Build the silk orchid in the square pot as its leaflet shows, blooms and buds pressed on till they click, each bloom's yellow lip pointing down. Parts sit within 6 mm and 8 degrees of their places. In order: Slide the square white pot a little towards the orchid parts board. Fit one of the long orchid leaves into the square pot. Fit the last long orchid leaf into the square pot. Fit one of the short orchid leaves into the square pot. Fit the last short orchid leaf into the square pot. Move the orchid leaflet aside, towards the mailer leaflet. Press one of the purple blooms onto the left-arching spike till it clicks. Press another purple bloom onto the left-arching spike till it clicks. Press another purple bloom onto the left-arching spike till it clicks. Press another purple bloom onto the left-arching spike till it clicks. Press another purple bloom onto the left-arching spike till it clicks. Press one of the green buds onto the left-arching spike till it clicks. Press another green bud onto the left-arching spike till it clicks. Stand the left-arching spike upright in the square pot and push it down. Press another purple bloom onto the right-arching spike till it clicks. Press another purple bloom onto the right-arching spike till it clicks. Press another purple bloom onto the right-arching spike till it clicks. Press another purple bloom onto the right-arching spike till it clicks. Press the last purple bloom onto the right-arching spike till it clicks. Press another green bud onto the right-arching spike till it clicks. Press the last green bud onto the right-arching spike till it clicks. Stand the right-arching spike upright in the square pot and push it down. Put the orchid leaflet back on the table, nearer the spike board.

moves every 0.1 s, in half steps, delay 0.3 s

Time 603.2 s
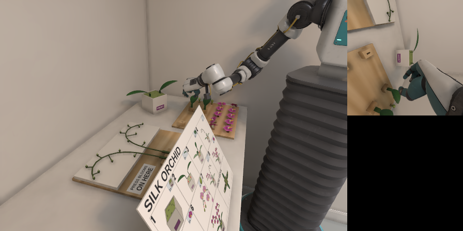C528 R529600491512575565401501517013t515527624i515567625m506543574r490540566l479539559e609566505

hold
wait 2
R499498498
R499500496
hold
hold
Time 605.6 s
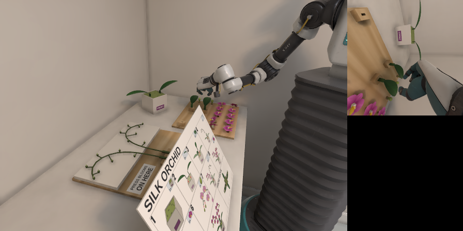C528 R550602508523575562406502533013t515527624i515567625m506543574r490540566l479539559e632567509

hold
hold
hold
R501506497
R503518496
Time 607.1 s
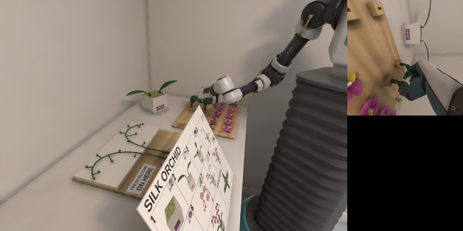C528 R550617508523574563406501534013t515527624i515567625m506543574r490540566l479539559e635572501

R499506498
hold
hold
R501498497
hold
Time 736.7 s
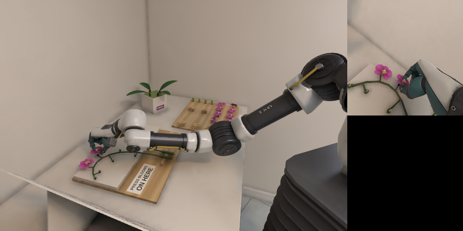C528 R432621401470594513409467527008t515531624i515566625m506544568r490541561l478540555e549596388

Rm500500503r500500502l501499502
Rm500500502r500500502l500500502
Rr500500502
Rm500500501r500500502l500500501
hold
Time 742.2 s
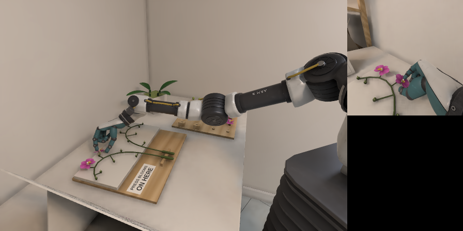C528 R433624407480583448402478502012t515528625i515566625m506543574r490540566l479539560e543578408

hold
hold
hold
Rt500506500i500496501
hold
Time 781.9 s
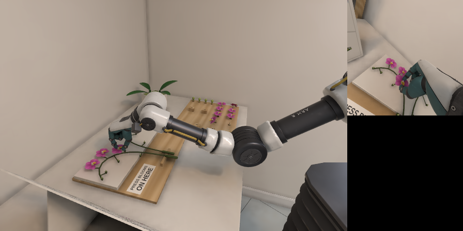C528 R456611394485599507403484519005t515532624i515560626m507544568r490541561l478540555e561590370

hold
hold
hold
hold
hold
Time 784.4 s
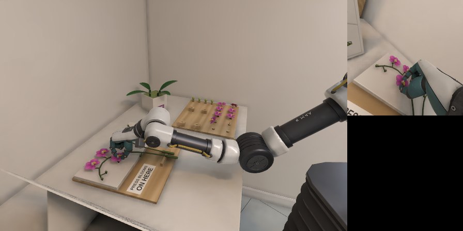C528 R454620392476597509405475520004t515533624i515560626m507544568r490541561l478540555e565595368

R504496499
hold
R502496499
hold
R503496497
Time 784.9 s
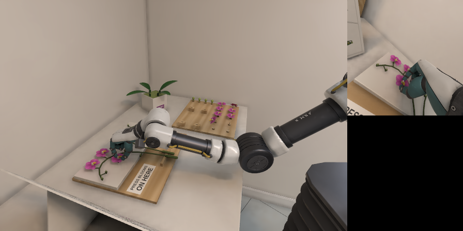C528 R455621392477597508405475520004t515533624i515560626m507544568r490541561l478540555e566595368

hold
Rt500501500i500498499
Rt500501500i500499500
Rt500498500i500502500
Rt500496500i499504500
Rt500494500i499508500m500500502r500500501l500500501
Rt500494500i500506500r500500502l500499502
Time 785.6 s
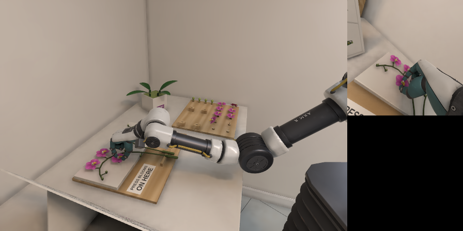C528 R455621392477597508405476520006t515532624i515561626m507544568r490541561l478540555e566595368

Rt500498500i500503499m500500502r500499503l501499503
Ri500500499m500500502r500499503l501499503
Ri500499500m500500502r500500502
Rm500500502r500500502l500500502
Rm499500502
hold
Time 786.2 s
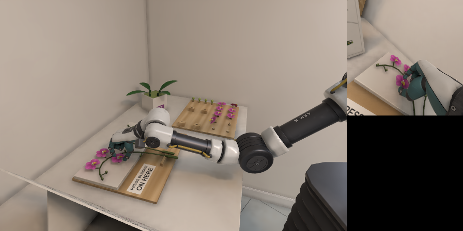C528 R455621392477597508405476520014t515526624i515567625m507544572r490540565l479539558e566595368

hold
Rm500500501
hold
R501494498
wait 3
R506488495i500498500
R509478496t500501500i500499500
R523464507500494500500
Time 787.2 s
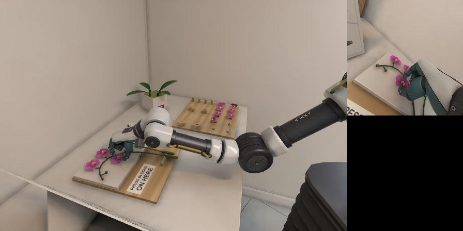C528 R454621392477597508405476520014t515526624i515567626m506543574r490540566l479539560e565595368

R539454522499486496500
R561456541498478493500
R574466553496472491500
R581482557496468491500
R580486555496466491500
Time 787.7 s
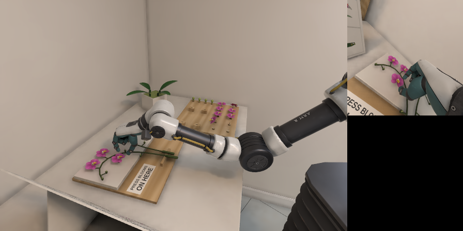C528 R461613396478597506403478512012t515527624i515566626m506544574r490540566l479539560e569597374

R571494548496470491500
R561496541498474493500
R547502530498482493500
R533504522497486495500
R518502509
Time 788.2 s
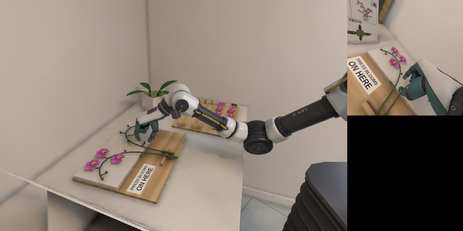C528 R479611408484599499402484488012t515527624i515566626m506544574r490540566l479539560e582598397

hold
R502496499
hold
hold
B499499497
B495495487
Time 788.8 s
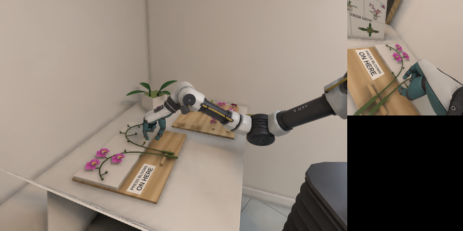C528 R483612411487599497403486482012t515527624i515566626m506544574r490540566l479539560e586596404

B489490472
B482486458
B477482446
B472479436
R503496496 B470477429
B469476426
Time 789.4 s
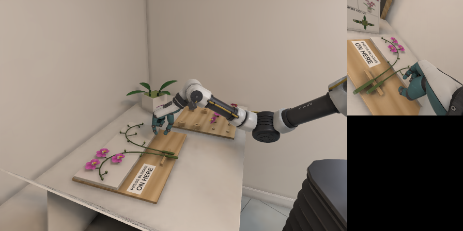C528 R498612429487599499401487492012t515527624i515566626m506544574r490540566l479539560e604596414

B469476426
B469476428
B472478433
B476481443
B481485454
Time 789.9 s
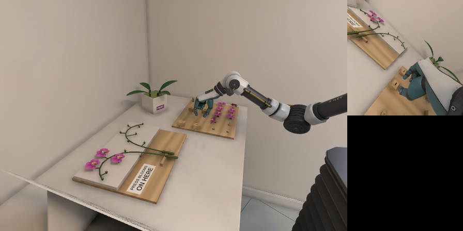C528 R549612471486599502402486517012t515527624i515566626m506544574r490540566l479539560e647596429

B487489469
B493494483
hold
hold
hold
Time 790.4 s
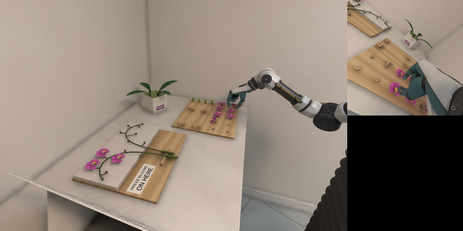C528 R588612491487599504407486534012t515527624i515566626m506544574r490540566l479539560e673596432

hold
hold
hold
hold
hold
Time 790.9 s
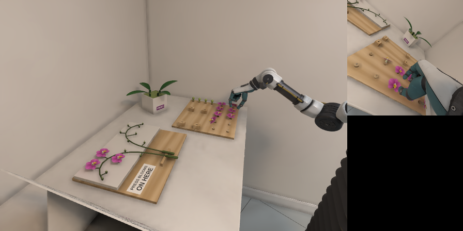C528 R588612491487599504407486534012t515527624i515566626m506544574r490540566l479539560e673596432

R499510496
R499524494
R496536493
R496536493
R496536493
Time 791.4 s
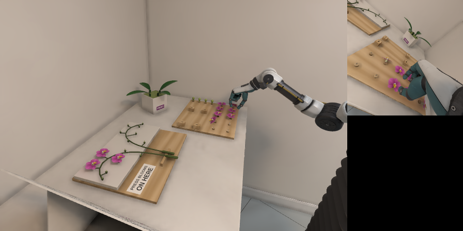C528 R588614491487599504407486534012t515527624i515566626m506544574r490540566l479539560e673597432

R497532495502498500500
R497522497
R498514499
hold
hold
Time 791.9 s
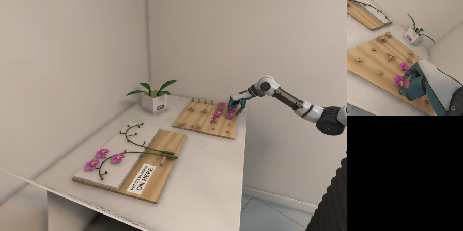C528 R587623490487599505407486533012t515527624i515566626m506544574r490540566l479539560e672600428

hold
hold
hold
Rt500504500i500494500
hold
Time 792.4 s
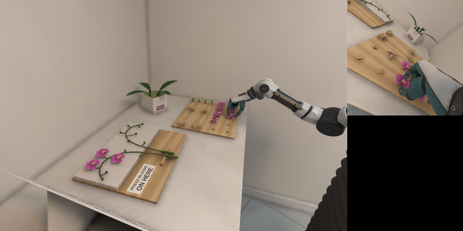C528 R587625490487599505407486533012t515527624i515566626m506544574r490540566l479539560e672600428

Rt500504500i500493499
Rt500504500i500499499
Rt500504500
Rt500499500i501498500
Rt500502499i501493499m500500498r500500499l500500499
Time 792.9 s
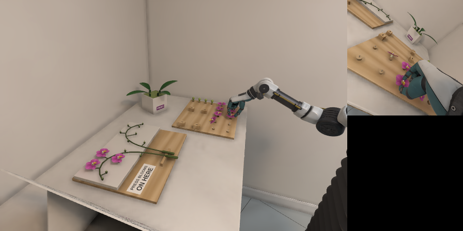C528 R587624490487599505407486533006t515531624i515562626m506544574r490540566l479539560e672600428

Rm500500497r500500497l500500498
Rt500503499m500500497l501500497
Rm500500497r500500497
Rm500500497r500501498l500501498
hold
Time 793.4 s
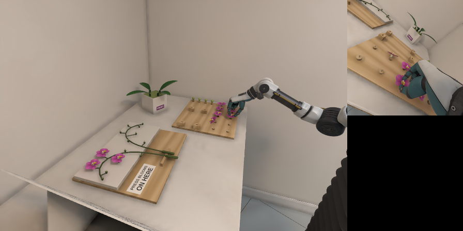C528 R587624490487599505407486533005t515533624i516562626m506544572r490540564l479539558e672600428

Ri501494498r500501499l500501499
hold
hold
R501490498
R501478498
R496456507500506502500
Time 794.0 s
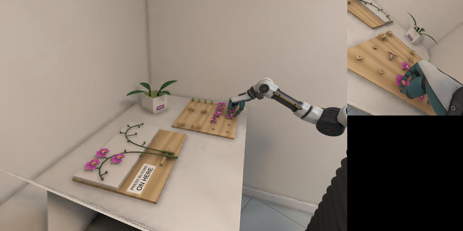C528 R587624490487599505407486533005t515533624i516562626m506544569r490541561l479540555e672600428

R490438519500512502500
R481440538501522504500
R472450552501530506500
R468466560503534505500
R470474561503534505500
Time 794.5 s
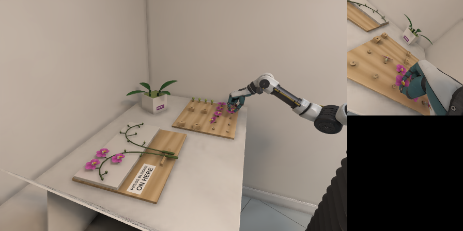C528 R585615494486599506410485540005t515532624i516560625m506544569r490541561l479540555e668597431

R472484554503530505500
R479490547503526505500
R484496533503520503500
R487500524502514501500
R492500510502508501500
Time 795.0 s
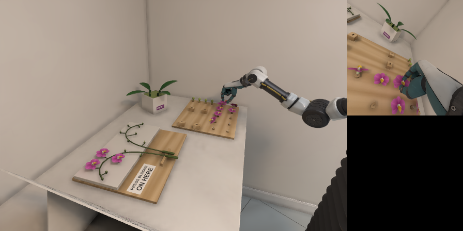C528 R578610509484598511424481562005t515532624i516560625m506544569r490541561l479540555e655591431

hold
hold
hold
R501496498
hold
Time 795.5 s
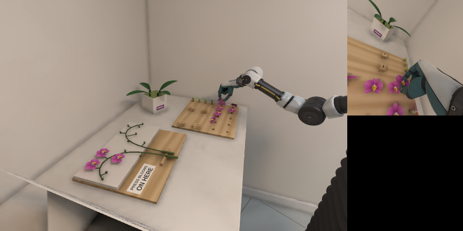C528 R576611512484598513429479567005t515532624i516560625m506544569r490541561l479540555e651589431

B503504507
B508512521
B514521536
B519529549
B523536560
B525541569
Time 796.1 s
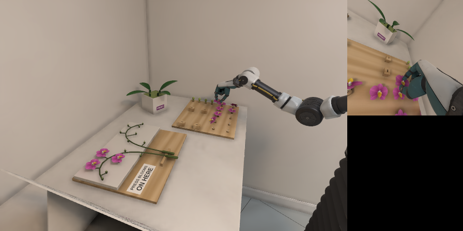C528 R563611505483598512425479563005t515532624i516560625m506544569r490541561l479540555e641589427

B527545574
B528545575
B527544573
B525541569
B522537562
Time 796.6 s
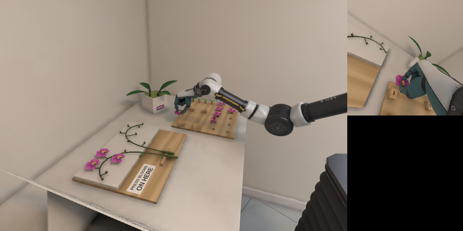C528 R501611460481598508412479542005t515532624i516560625m506544569r490541561l479540555e597589405

B519530551
B514522538
B509513523
hold
hold
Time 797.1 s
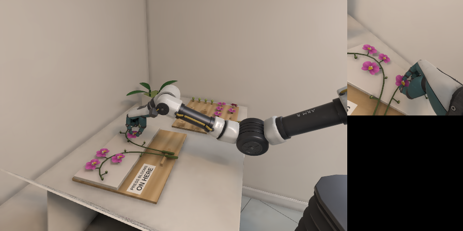C528 R460611412480598504405479523005t515532624i516560625m506544569r490541561l479540555e566589379

hold
hold
hold
hold
hold
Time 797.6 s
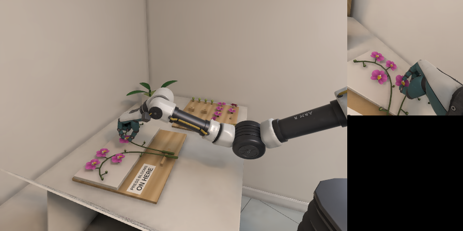C528 R458611409479598503405479522005t515532624i516560625m506544569r490541561l479540555e564589376

hold
R500512500498500501500
R498526499497502503500
R499532498
R501524498
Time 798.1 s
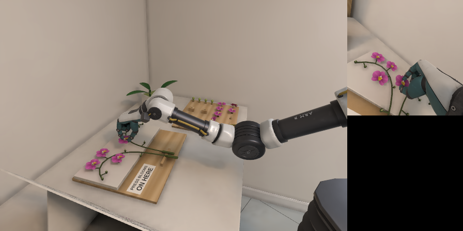C528 R458611408479598503405479522005t515532624i516560625m506544569r490541561l479540555e564589376

R501514496t501504499i500496499m500500499r499500499
R501510496
R503508497
R502508499
R502510499
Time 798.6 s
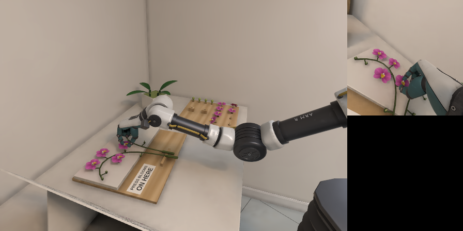C528 R457618408478598502405478523005t516533624i516561625m506544568r490541561l479540555e565591375

R502514499
R502514499498500499500
hold
hold
hold
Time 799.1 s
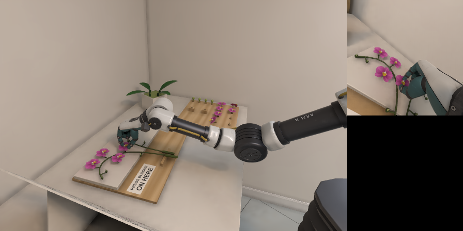C528 R457620408477597501405477523004t516533624i516561625m506544568r490541561l479540555e565591375

R503512497
R503516497
R505518497
hold
R502504499t499503500
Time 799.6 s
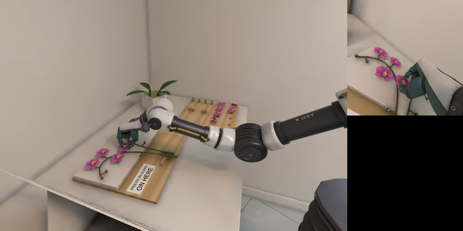C528 R457620408477597501405477523004t516533624i515561625m506544568r490541561l479540555e565591375

R502496499
R495496496
R487496494
R479496492
R479496492
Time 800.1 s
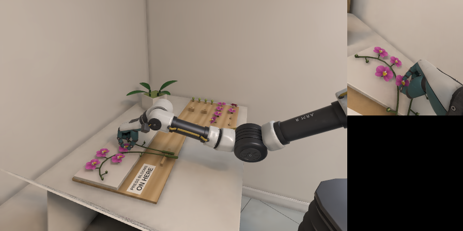C528 R457621408478597501405478523005t515533624i516560625m506544568r490541561l479540555e564591375

hold
hold
hold
Rt500503499i500497499
Rt500501500i500499500
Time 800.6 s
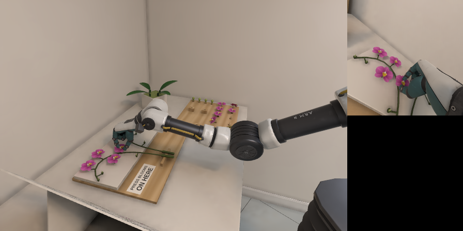C528 R453621407478598501405478523004t515533624i515561625m506544568r490541561l479540555e561587373

Rt500499500i500501500
R501498498t500496500i500503500
Rt500494500i500505500
Rt500494500i499506500m500500502r500500502l500500502
Rt500497500i499506500m500499504r500499503
Rr500499504
R502494499i500501500m500499503r500500502l500500502
Ri500499500m500500502r500500502
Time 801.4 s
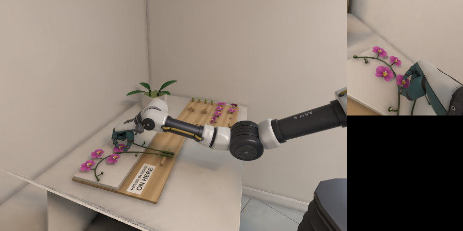C528 R453621408478598501405478523014t515526624i515567625m506544570r490540562l478540557e560587373

hold
Rm500501501l501499501
Ri500499500m500501501
hold
R503490497t500503499i500496499
R505482497t501508498i501492498m500500498r500501498l500500499
R515468506502498499500t500502500i500497500m499500500r500501500l500499500
R529454523503494497500t500505499i500496499m500500499r500500499l500500499
R549450546501488496500t499496501i499504501m500500502r500500501l500500501
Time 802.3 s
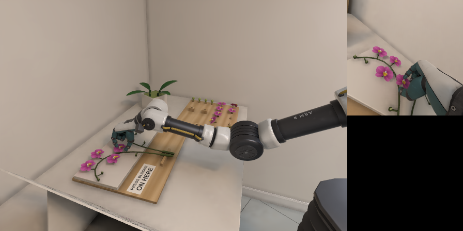C528 R453620407478598501405478523012t515528624i515565625m506544574r490540566l479539559e561587373

R568460568502484494500
R578474583502482494500t500496501m500500501r500500501
R581484588502480492500
R578490583502482492500
R569494572502484494500
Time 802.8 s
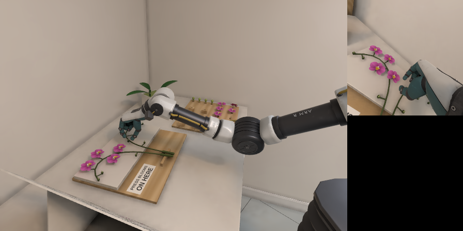C528 R463612418481598501403481515011t515528624i515565625m506544574r490540566l478539559e569587386

R557500556499486496500
R540506541499490496500
R526506524501494496500
R512502510
hold
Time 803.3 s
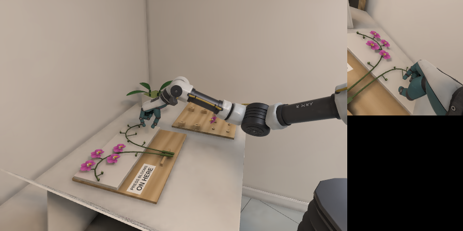C528 R479611436485599500401485501012t515527624i515566625m506544574r490540566l478539560e581582402

hold
hold
B499499499
B494496495
B488492489
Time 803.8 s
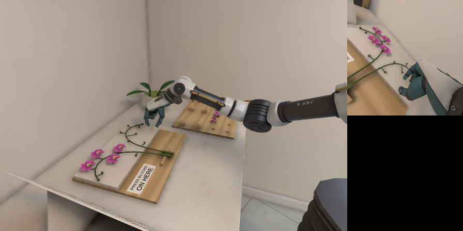C528 R481612438487599500401487499012t515527624i515566625m506544574r490540566l478539560e581582403

B482487482
R508494500499500502500 B476483477
B471480472
B466477468
B463475464
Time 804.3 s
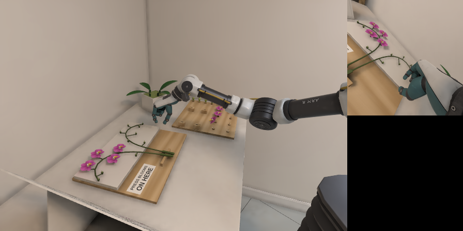C528 R495612450487599501401487504012t515527624i515566625m506544574r490540566l478539560e594581410

B461473463
B460473462
B459472461
B459473461
B462475464
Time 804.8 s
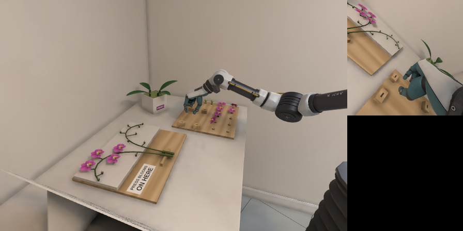C528 R540612481487599503403486518012t515527624i515566625m506544574r490540566l478539560e628582426

B465476467
B469478470
B474482474
B480486480
R498496496 B485490486
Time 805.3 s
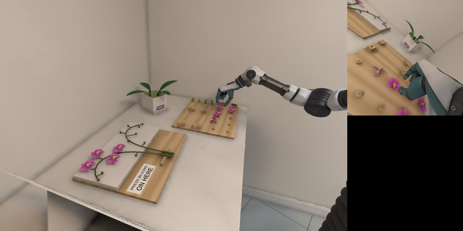C528 R579612501487599504405486529012t515527624i515566625m506544574r490540566l478539560e664582437

B492494492
hold
hold
hold
hold
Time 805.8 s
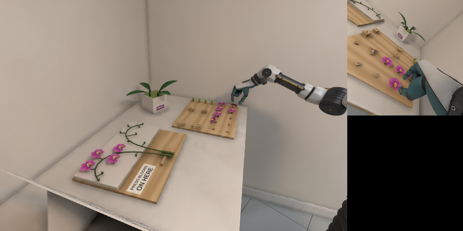C528 R596612508487599505407486533012t515527624i515566625m506544574r490540566l478539560e677582440

hold
hold
R500508496
R498524494
R495536492
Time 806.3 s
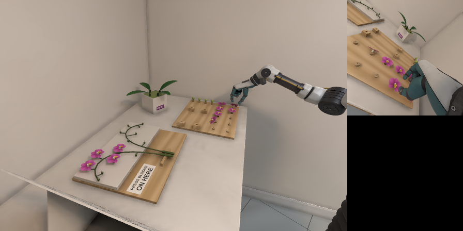C528 R595612508487599505407486533012t515527624i515566625m506544574r490540566l478539560e677582440

R498536494
R498532496
R498528496
R498520496
R500514498
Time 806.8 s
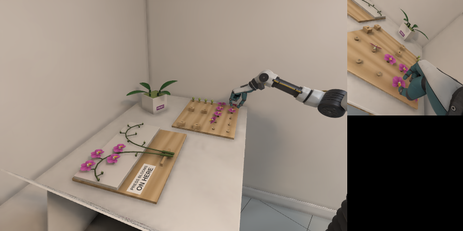C528 R594620508487599505407486533012t515527624i515566625m506544574r490540566l478539560e676584438

R500506498
hold
hold
hold
Rt500505500i501495500
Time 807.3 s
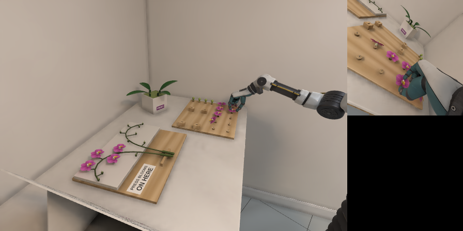C528 R593625508487599505407486533012t515527624i515566625m506544574r490540566l478539560e674585437

hold
Rt500505500i500495500
Rt500504500i499500500
Rt500504500i500501500
Rt500501499i501496499
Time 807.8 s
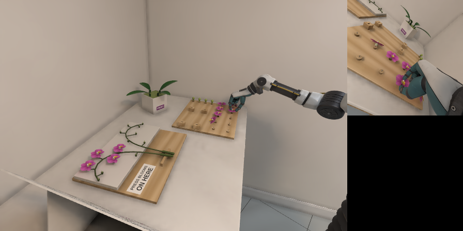C528 R593624508487599505407486533006t515532624i516562626m506543574r490540566l478539560e674585437

Rt500502499i501492498m500500498r500500498l501500498
R502496498m500500497r500500497
Rt500503499m500500497l501500497
Ri501494499m500500497r500500497
Rm500500497r500501498l500501498
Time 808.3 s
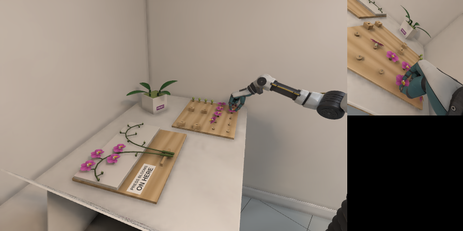C528 R593624508487599505407486533004t515533624i515562626m506544572r490540564l479539558e674585437

Rr500501498
hold
hold
R504488496
R502476494500502500500
R491450487502508502500
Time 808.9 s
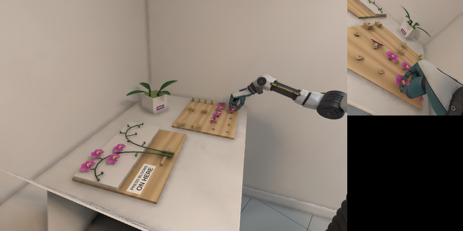C528 R593624508487599505407486533004t515533624i516562626m507544569r490541561l479540555e674585438

R480432473502516504500
R465436458502526506500
R454454447502534506500
R454472447502534506500
R461482455504530506500
